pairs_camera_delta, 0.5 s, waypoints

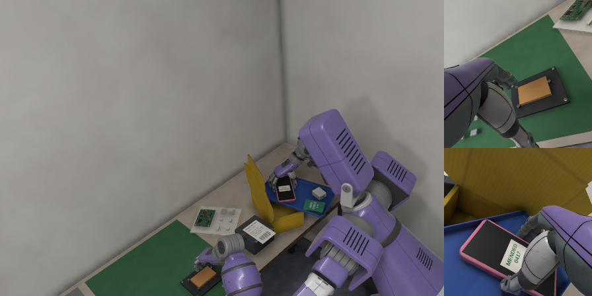R 273 173 1825, 13 83 55, -99 13 3, 71, tips 15 4 124, 21 90 126, 4 91 125, -12 91 121. L -24 439 1492, 13 83 55, 82 22 -53, 96, tips 15 12 123, 21 -106 124, 4 -106 125, -13 -107 122. Base. Camera 1291, -13 -83 -55

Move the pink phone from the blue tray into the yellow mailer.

R: position x=+73 y=-112 z=+132 rotation rx=+4.2 ry=+27.6 rz=+17.4 grip=-15 thumb thumb_x=+1 thumb_y=+31 thumb_z=-4 index index_x=+0 index_y=-17 index_z=+0 middle middle_x=+0 middle_y=-10 middle_z=+0 ring ring_x=+0 ring_y=-4 ring_z=+0 | L: position x=+0 y=+0 z=+0
